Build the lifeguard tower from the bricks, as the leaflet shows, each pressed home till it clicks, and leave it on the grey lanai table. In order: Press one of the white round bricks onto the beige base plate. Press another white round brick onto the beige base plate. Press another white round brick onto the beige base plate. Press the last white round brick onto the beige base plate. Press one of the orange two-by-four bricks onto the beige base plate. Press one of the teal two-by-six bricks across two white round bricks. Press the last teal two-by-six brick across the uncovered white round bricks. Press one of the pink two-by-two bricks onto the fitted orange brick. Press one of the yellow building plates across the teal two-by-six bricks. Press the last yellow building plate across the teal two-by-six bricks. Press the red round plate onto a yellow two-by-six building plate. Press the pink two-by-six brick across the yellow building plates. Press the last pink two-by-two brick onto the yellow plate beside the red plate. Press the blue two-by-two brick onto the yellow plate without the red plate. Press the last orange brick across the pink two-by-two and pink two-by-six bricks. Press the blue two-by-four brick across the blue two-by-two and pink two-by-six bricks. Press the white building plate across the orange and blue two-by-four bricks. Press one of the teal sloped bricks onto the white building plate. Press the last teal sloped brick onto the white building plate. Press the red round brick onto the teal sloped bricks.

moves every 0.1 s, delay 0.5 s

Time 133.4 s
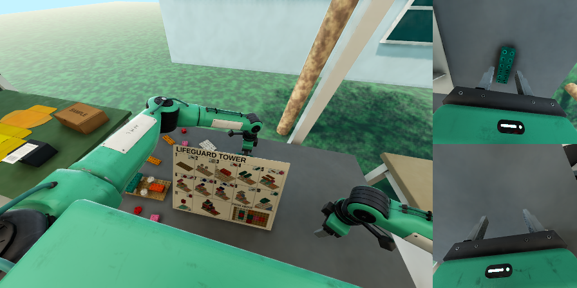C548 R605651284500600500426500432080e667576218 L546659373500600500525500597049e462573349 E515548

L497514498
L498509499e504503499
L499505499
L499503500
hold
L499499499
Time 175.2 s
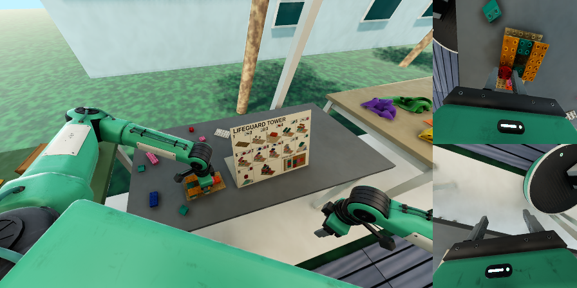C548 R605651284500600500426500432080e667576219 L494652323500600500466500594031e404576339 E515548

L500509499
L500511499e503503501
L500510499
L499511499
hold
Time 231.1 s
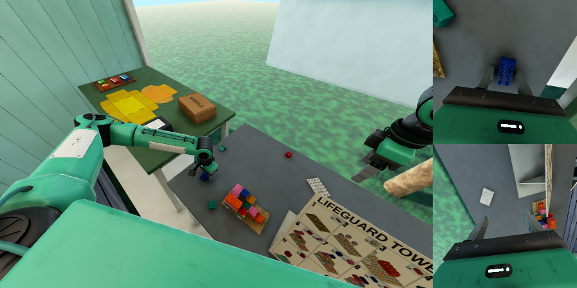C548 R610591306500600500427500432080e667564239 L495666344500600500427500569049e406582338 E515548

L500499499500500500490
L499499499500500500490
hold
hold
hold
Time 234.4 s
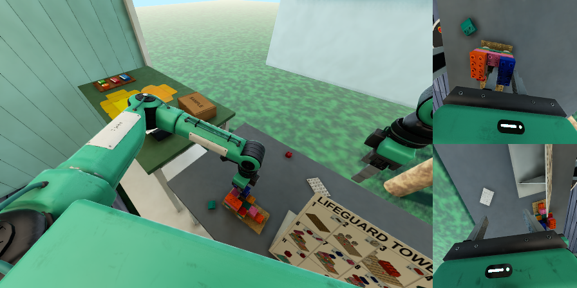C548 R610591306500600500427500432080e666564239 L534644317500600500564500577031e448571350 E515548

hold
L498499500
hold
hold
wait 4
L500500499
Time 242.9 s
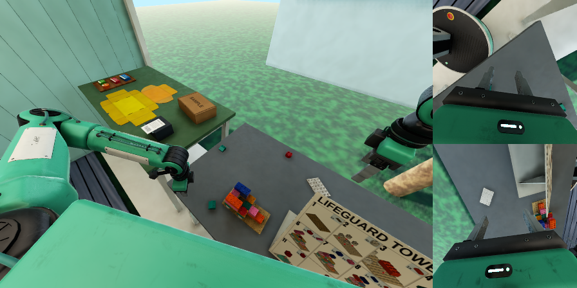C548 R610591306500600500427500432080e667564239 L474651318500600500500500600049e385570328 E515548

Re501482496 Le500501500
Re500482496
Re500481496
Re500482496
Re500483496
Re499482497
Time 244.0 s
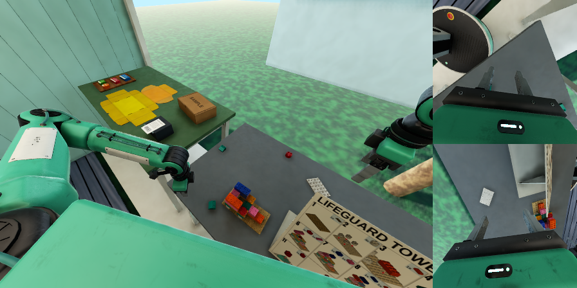C548 R610591306500600500427500432080e667549235 L474651318500600500500500600049e385571328 E515548

Re497481497
R500499499e496480498
Re495479498
Re495483500
hold
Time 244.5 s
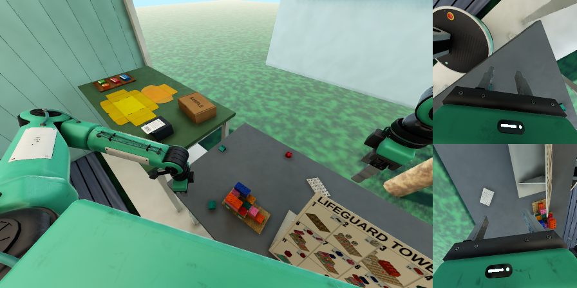C548 R610591306501600500427500432080e666539233 L474651318500600500500500600049e385571328 E515548

hold
hold
R503503502500504500500
R507508507500508500500
R511516513500512500500e502512510
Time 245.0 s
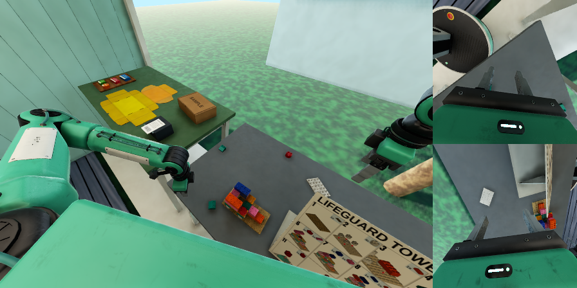C548 R610591306501600500427500432080e664529231 L474651318500600500500500600049e385571328 E515548

R515524518501515500500e502514512
R519533522501517500500e500510515
R521539523500518500500e499510519
R519544522500517500500e501519519
R518548520501515500500
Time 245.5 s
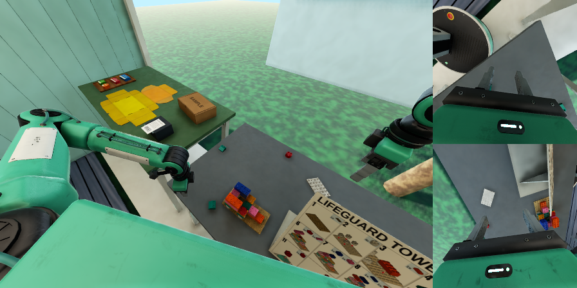C548 R612593308500600499423500437080e664529232 L474651318500600500500500600049e386571328 E515548

R516551518501514500500
R513553515501512500500
R510556512501510500500
R507556509501508499500e497526519
R505551505501506499500
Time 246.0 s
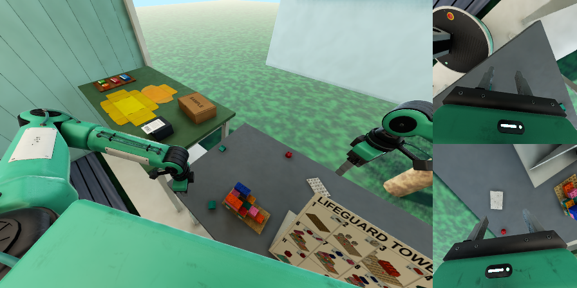C548 R621612320500600499407499464080e665537240 L474651318500600500500500600049e386571328 E515548

R502543503501503500500
R501531501501501500500
R499521499 L499500499
R499512499
R500506499
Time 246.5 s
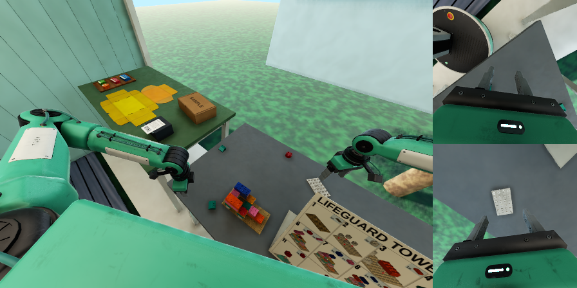C548 R628642328500600499401500485080e664549250 L474651318500600500500500600049e385571328 E515548

hold
hold
hold
R499499500
R499500500
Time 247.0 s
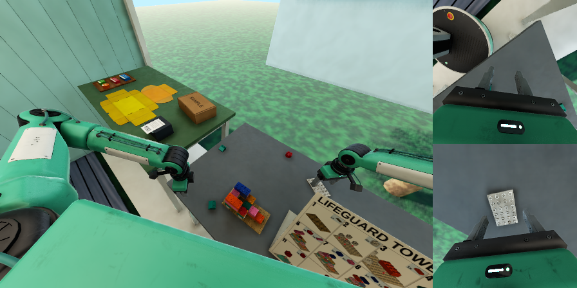C548 R629658329500600500401500488080e662556255 L474650318500600500500500600049e385570328 E515548

R500507499500498500500
R501513498500497500500
R501514499e497503508
R500512499e497503507
R499509500
R500507499
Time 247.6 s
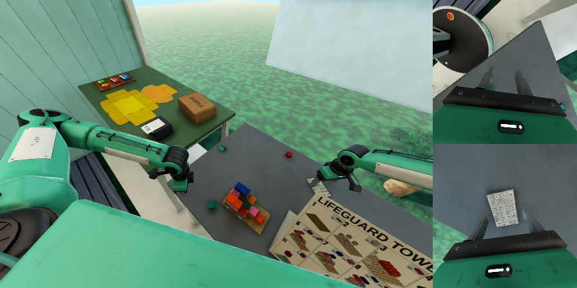C548 R629659329500600500401500488080e662557255 L474651318500600500500500600049e385571328 E515548

hold
R500501499
R500500499500500500460
R499499499500500500460
R499499500500500500460
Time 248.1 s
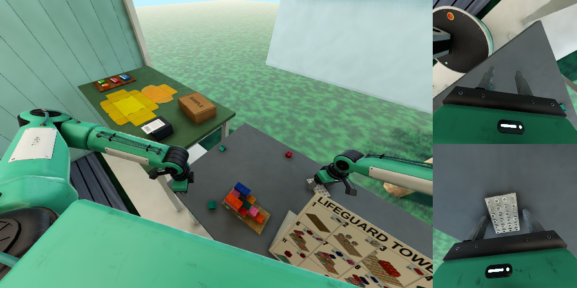C548 R629666328500600500401500485080e661559257 L474651318500600500500500600049e385571328 E515548

R500499500500500500490
R500499499500500500490
R499499499501500500490
R499499499
R500499499500500500500
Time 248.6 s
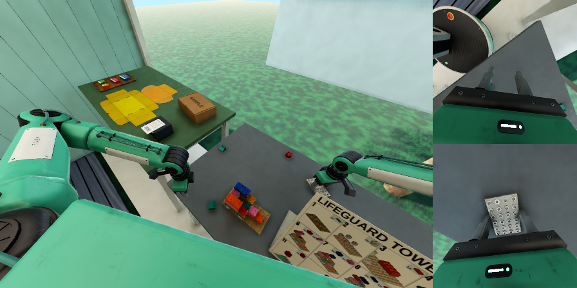C548 R629668328500600500401500485063e661560258 L474651318500600500500500600049e385571328 E515548

hold
hold
hold
hold
hold
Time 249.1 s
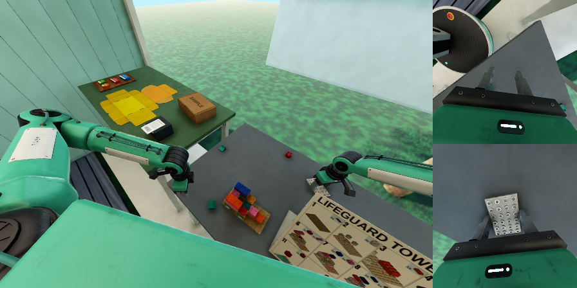C548 R629668329500600500401500485063e661560257 L474651318500600500500500600049e385571328 E515548

R500499500
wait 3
R499490499
R499480499
R498469499
R494460498500501500500e503482491
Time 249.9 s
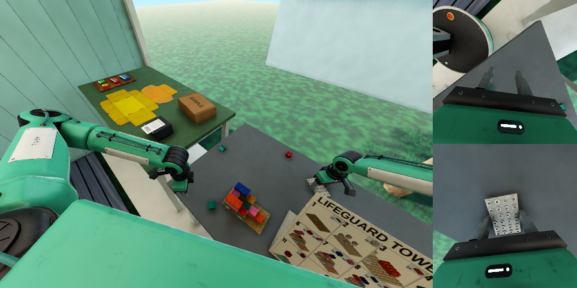C548 R630668329500600500401500485063e661560258 L474651318500600500500500600049e385571328 E515548

R484455496500505500500e502479493
R471453494500508500500
R460459493499510500500
R453468491499512500500
R448475491500512500500e492488518
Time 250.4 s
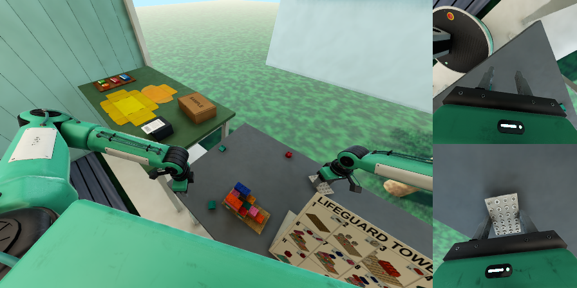C548 R629658329500600500401500485063e662557255 L474651318500600500500500600049e385571328 E515548

R446480490500512500500e488488525
R444485490500513501500e486489528
R443488490500513501500
R443491489500512501500
R443494489500512500500
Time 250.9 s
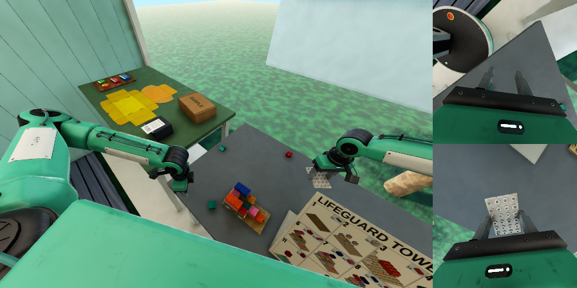C548 R610636325500600500400500503063e662548254 L474651318500600500500500600049e385571328 E515548

R443497490501513500500e472496541
R443499490501513501500e468497541
R443501490500513501500e463501542
R443504489500513501500e460504541
R444506490501513501500
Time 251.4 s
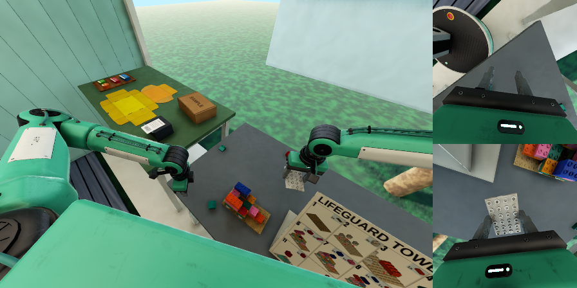C548 R582629320500600500403500524063e654542270 L474650318500600500500500600049e385570328 E515548

R446508490501513501500
R452511491500513501500
R461514492500511501500e463513524
R476517495501507500500
R490519497501503500500
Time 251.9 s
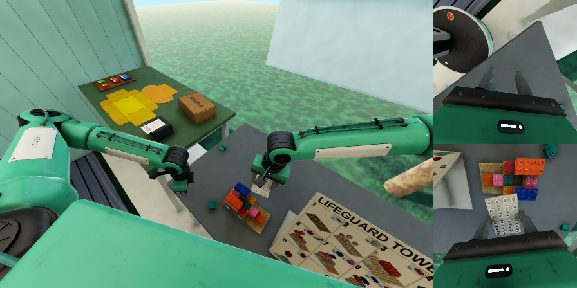C548 R548630314500600500413500549063e635541293 L474651318500600500500500600049e386570328 E515548

R499515498
R501509499
R501505499
hold
hold
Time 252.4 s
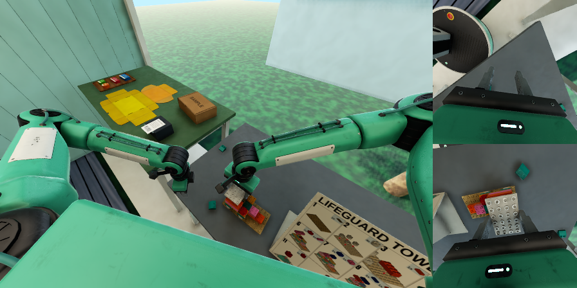C548 R527638310500600500423500564063e614548308 L475651318500600500500500600049e386571327 E515548

hold
hold
hold
hold
R502500499
hold
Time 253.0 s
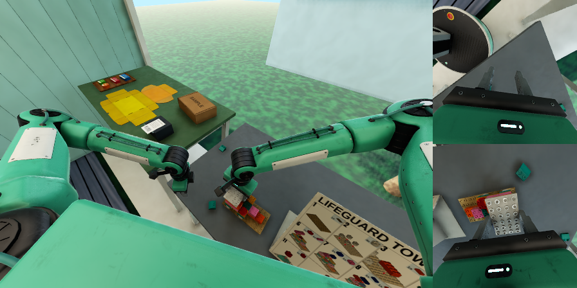C548 R527642310500600500424500564063e613552309 L475651318500600500500500600049e386571328 E515548

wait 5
R504499498
R506499498500499500500
R505500498
hold
R501501500
R501503500
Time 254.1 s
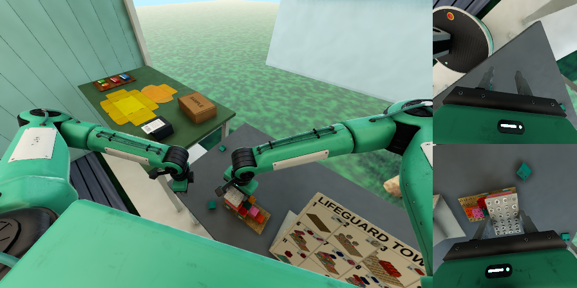C548 R527642310500600500424500564063e613552308 L475651318500600500500500600049e386571328 E515548

R502504500
R502504499
R501508499
R501513499
R501517499
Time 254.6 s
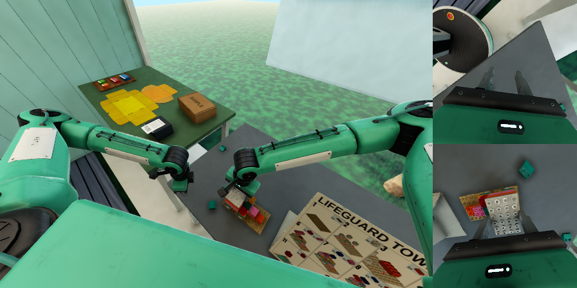C548 R529643310500600500423500564063e615552308 L475651318500600500500500600049e386571328 E515548

R501520499500500500500
R501520499e496510502
Re499511501
hold
hold
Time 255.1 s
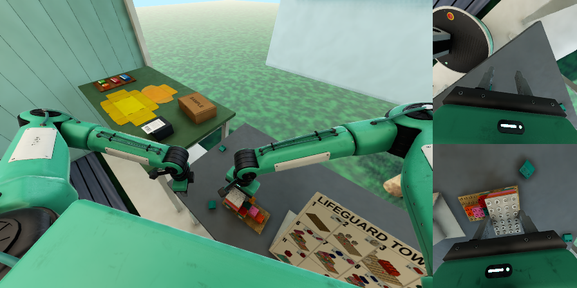C548 R529644311500600501423499564063e615553308 L475651319500600500500500600049e386571328 E515548

R501509499
R501501499500500500513
R501499499
hold
hold
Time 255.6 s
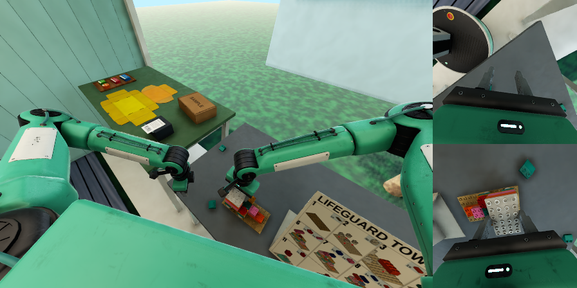C548 R529645311500600500423500564063e615553309 L475651319500600500500500600049e386571329 E515548

R500498498
R501495499
R501491499
R501489499
R502490501
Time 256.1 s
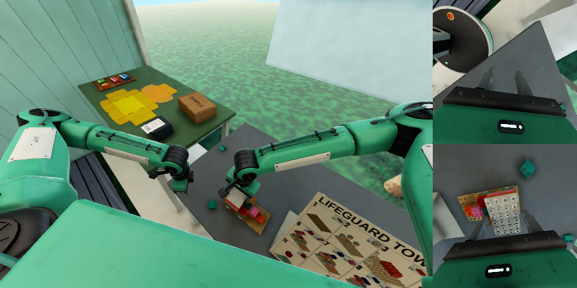C548 R529644310500600500423500564076e615553308 L475650318500600500500500600049e386570327 E515548

R510495510e509494495
R516499518e513496493
R512500513e510497495
R505500504
hold
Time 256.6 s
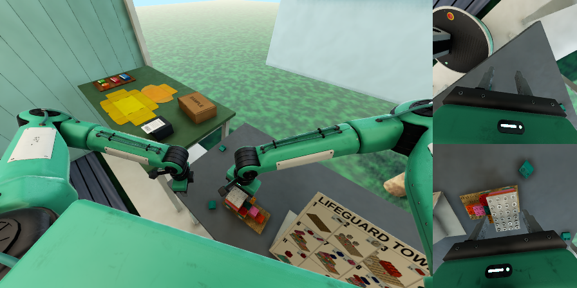C548 R529641310500600500423500564076e616551307 L474650318500600500500500600049e386570327 E515548

R500499499500500500460
R500499499500500500460
R501499499500500500460
R501500498500500500468
hold
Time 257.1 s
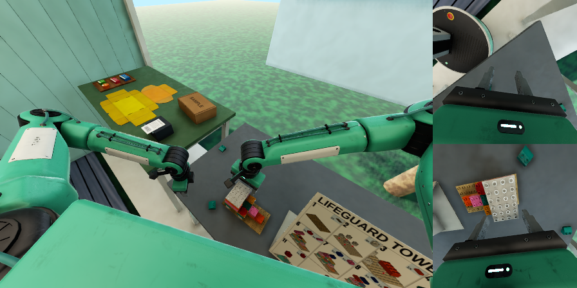C548 R534641316500600500423500564076e619549305 L474651318500600500500500600049e386571327 E515548

hold
hold
R500502499
R500505499
R500506499
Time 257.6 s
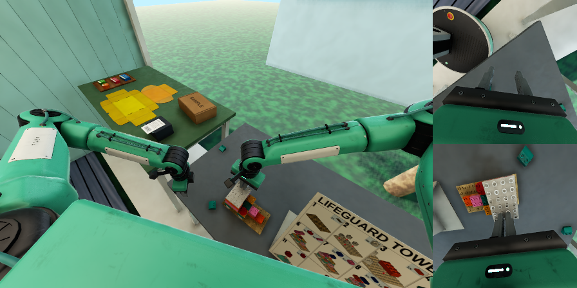C548 R534641316500600500423500564005e619549305 L474651318500600500500500600049e386571327 E515548

R500507499
R500509499
R500513499
R500517499
R500520499
hold
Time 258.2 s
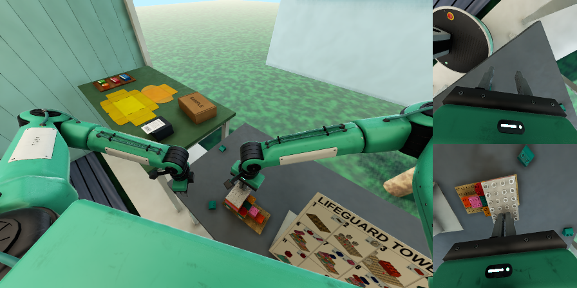C548 R534642316500600500423500564005e619550305 L474651318500600500500500600049e386571328 E515548

R501519499
R501512499
R501504499
R501498499
R500493498
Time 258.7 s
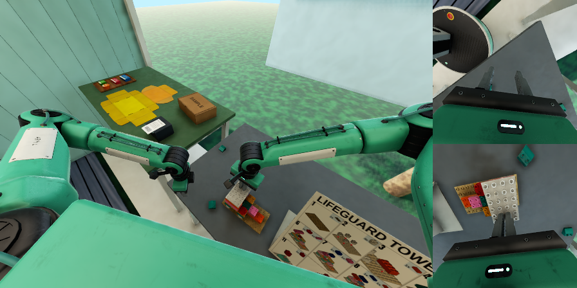C548 R533643317500600500423500564005e619552307 L475651319500600500500500600049e386571329 E515548

R497491494
R492493489e495495503
R485496481e488497507
R480498475e481500510
R482500478
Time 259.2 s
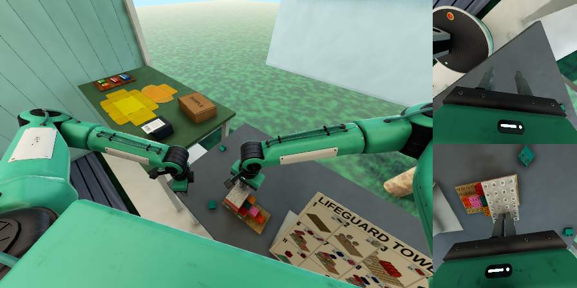C548 R534642316500600500423500564005e619551305 L475651318500600500500500600049e386571327 E515548

R489503485
R496504492
R500506497
R501507499
R500507499
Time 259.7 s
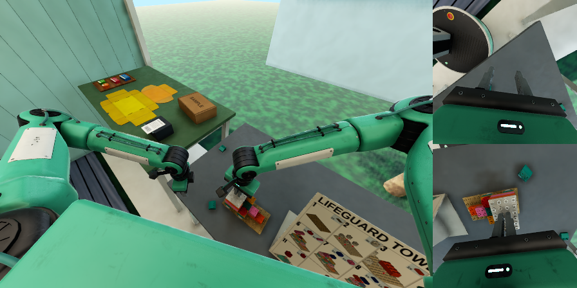C548 R527640307500600500423500564005e614549308 L475651318500600500500500600049e386571327 E515548

R500508499
R500511499
R500515499
R500519499
hold
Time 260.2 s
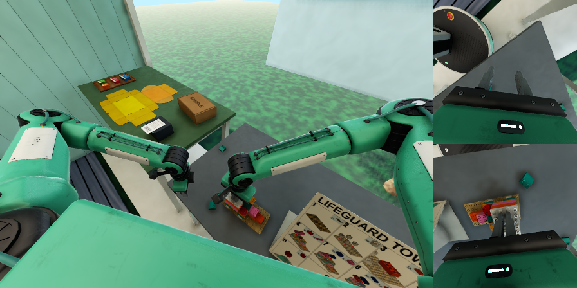C548 R525642305500600500423500564005e611552310 L475651318500600500500500600049e386571328 E515548

hold
R500509499
R500499499e499498500
R500490499e501492499
R502481500e505487497
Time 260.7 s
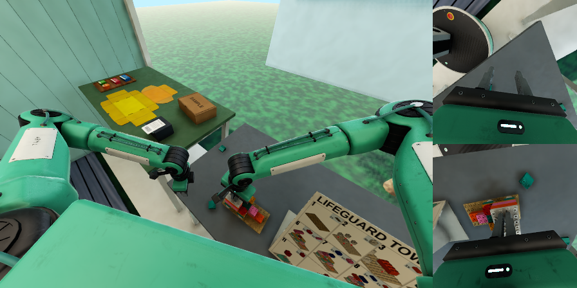C548 R524643306500600500423500564005e611553311 L474651319500600500500500600049e386571329 E515548

R512477507501499500500e514482492
R523478517501498500540
R536485528500496500540
R546493535499496500537
R550498539500496500500e536497475
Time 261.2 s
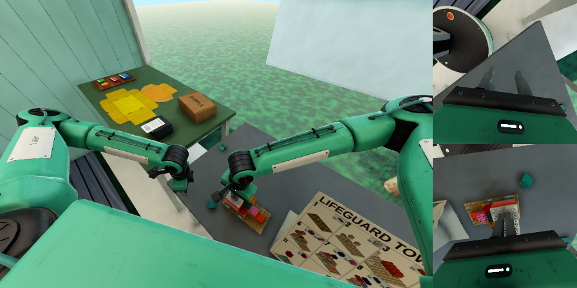C548 R525638305500600499423500564005e611550309 L475649318500600500500500600049e386570327 E515548

R550500539500496500500e530498477
R549502538500496500500
R549504539500496500500
R549506539500496499500
R549507538500496499500e512508490
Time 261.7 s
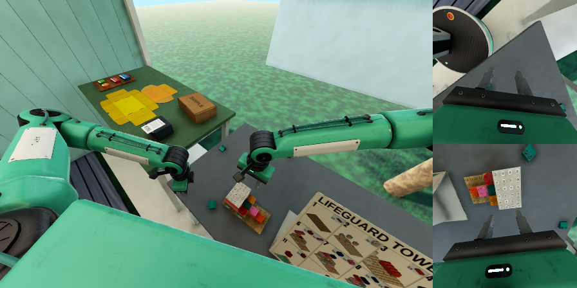C548 R542632319500600500420500559048e625544301 L475651318500600500500500600049e386570328 E515548

R549509538501496500500e508507493
R548510538501496500500
R548513538500496499500
R547515538500496499500
R546518538501496500500e493518509
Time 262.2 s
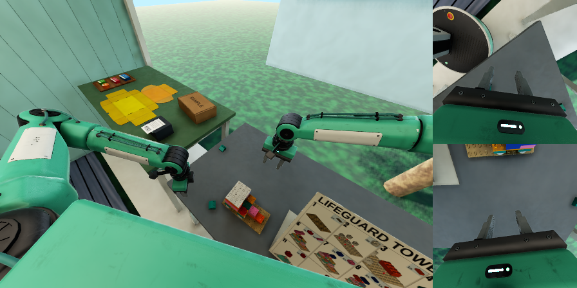C548 R569635341500600499415500553048e639546290 L474650318500600500500500600049e385571327 E515548

R543522536501496500500e490518511
R536526529501496499500
R526528522501497499500
R514525512501498500500
R504520504
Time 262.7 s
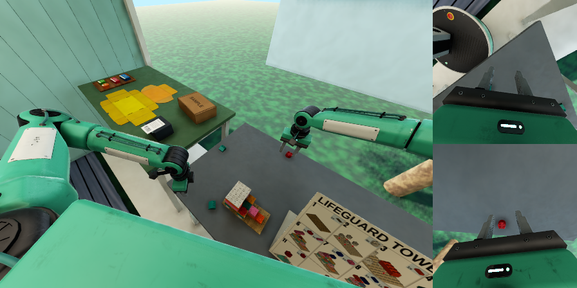C548 R595642363499600499411500546048e641553288 L474651318500600500500500600049e385571327 E515548

R500512501
R499506500
hold
hold
hold
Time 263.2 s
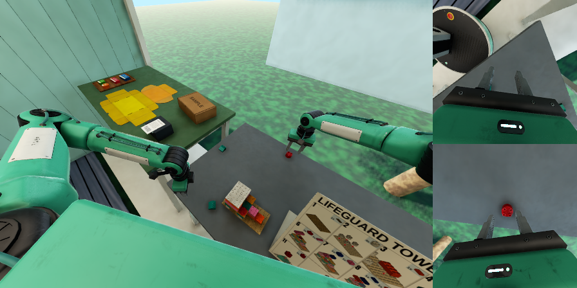C548 R610657375499600499409499542048e636563293 L474651318500600500500500600049e385571327 E515548

hold
hold
R499499499
hold
R499499499
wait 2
L507499497
L514498493
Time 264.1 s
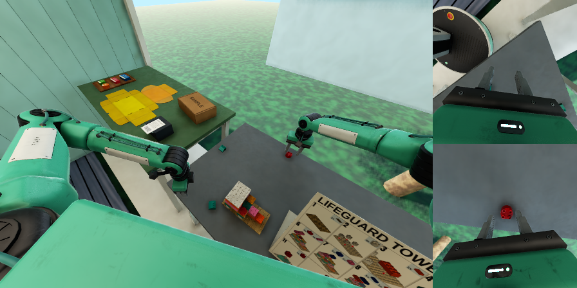C548 R610659376499600500409499542048e635566293 L474651318500600500500500600049e385571327 E515548

L523497489
L531497486
L540500483e547512526
L544504481e554515525
L539509482e549517518
L529514486e537517510
L516516492
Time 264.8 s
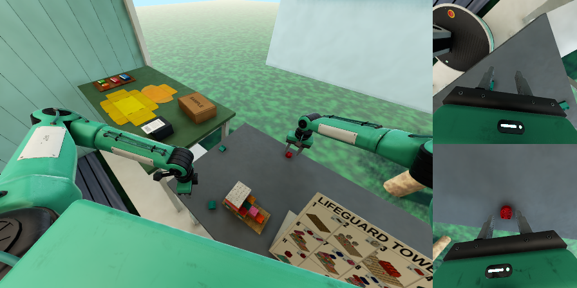C548 R610659376499600500409499542048e635566293 L480650316500600500500500600049e392572332 E515548

L506515497
L501510499
L499505499
hold
hold
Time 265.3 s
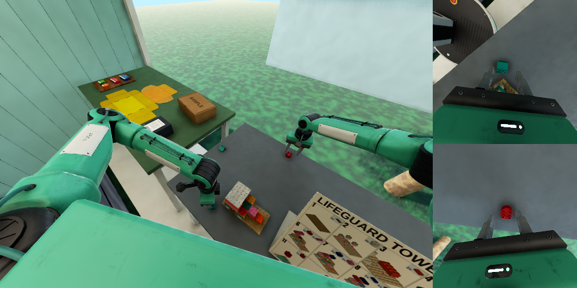C548 R609660376499600500409499542048e635566293 L500654307500600500500500600049e416581343 E515548

hold
L501507499
L502514499
L501515499
L500511499
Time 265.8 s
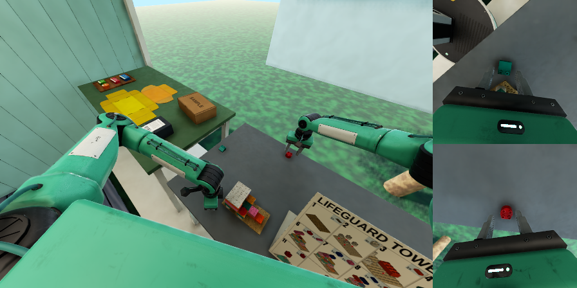C548 R610660376499600500409499542048e635566293 L502659306500600500500500600049e419584342 E515548

L499507499
L499503499
hold
hold
L500499499500500500460
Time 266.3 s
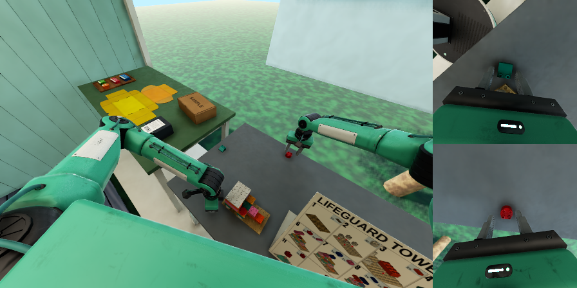C548 R610660376499600500409499542048e635566293 L503665306500600500500500600049e420587342 E515548

L500499499500500500460
L500500500500500500460
L500500500500500500490
L500500499500500500490
L499500499500500500490
hold
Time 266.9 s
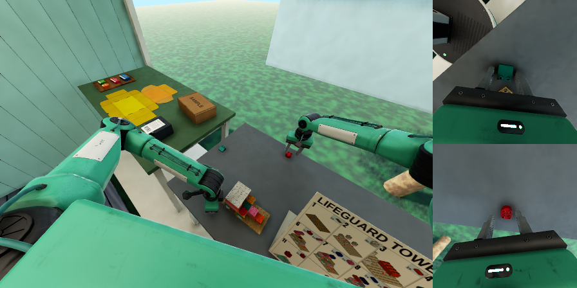C548 R610660376499600500409499542048e635566293 L502666306500600500500500600043e420589341 E515548

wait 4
L500490499
L500480499
L501468499500503500500e501480507
L503460500500508500500e503473509
L507456501500520500500e508468510
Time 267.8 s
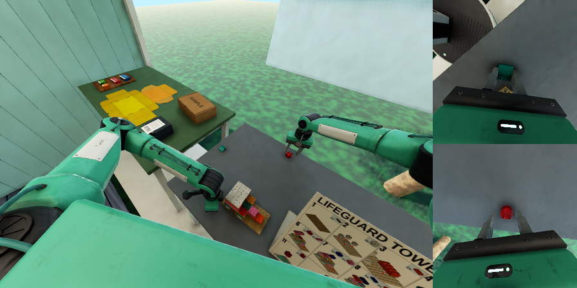C548 R610660376499600500409499542048e635566293 L502666306500600500501500600031e419589341 E515548

L512457502500530500500
L516463503500536500500
L518469504500540500500
L520474504500541500500
L520479505500542500500
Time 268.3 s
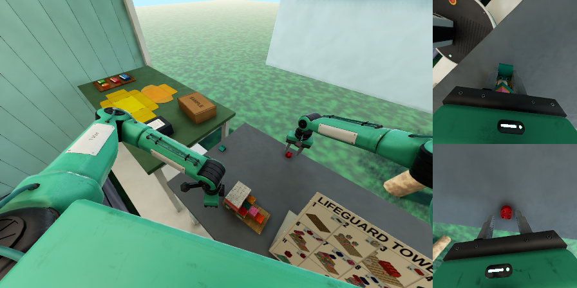C548 R610659376499600500409499542048e635566293 L503653306500600500506500600031e420580344 E515548

L521483505500543500500e521482504
L521486505500544500500e522483503
L521490505500544500500
L521493505500545499500
L521497504500545499500
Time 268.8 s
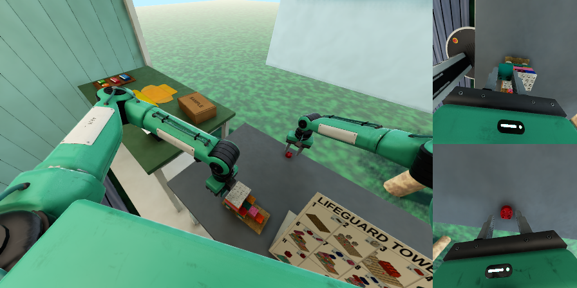C548 R610659376499600500409499542048e635566293 L513633309500600500574500568031e429565349 E515548

L520501504500544500500
L517507504500540500500e516501501
L512513503500533499500e512503500
Re498503501 L507518502501520499500e507509500
L502519500501509499500e503512500
